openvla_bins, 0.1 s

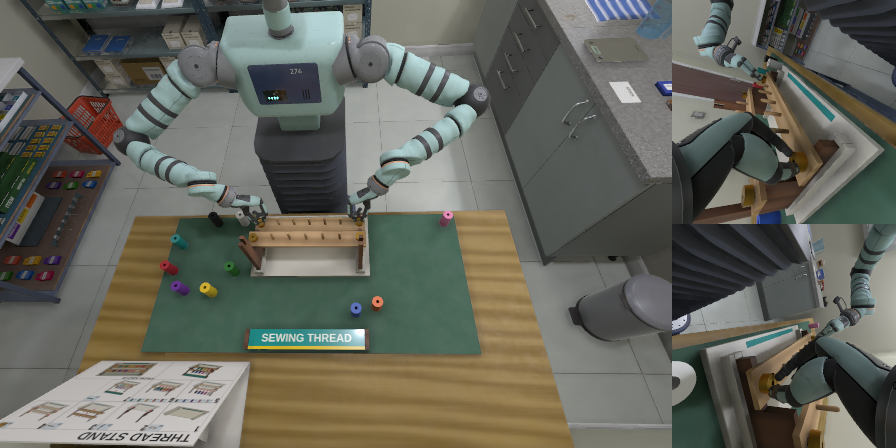R -237 -11 948, 21 77 61, 94 -32 8, 2, tips 11 29 104, 13 49 105, 6 37 62. L 69 -17 934, 4 80 59, 100 -8 3, 2, tips 10 -28 104, 13 -49 105, 6 -36 62. Base. Camera 913, -5 -48 -88

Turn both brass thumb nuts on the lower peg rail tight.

128 127 128 130 141 153 3 128 128 128 128 128 128 128 128 128 129 128 128 130 143 158 4 129 128 128 128 128 128 128 128 128 128 128 128
